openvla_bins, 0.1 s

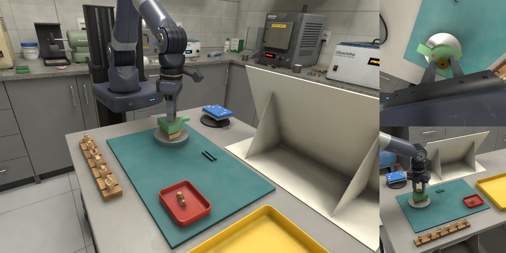R -58 -36 691, -4 90 44, -14 43 -89, 36. Camera 375, 5 -89 -45

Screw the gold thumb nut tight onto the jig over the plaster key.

128 128 128 129 91 110 82
